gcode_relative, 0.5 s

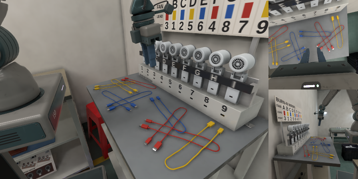R 507 -41 1034, 16 2 -99, 6 -100 -1, 26. Camera 310 -468 1173, 26 85 -46, 94 -32 -7

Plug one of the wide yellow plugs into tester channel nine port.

G91 G1 X75.8 Y-64.8 Z-65.2 A0.8 B-12.9 C3.9 S26.2
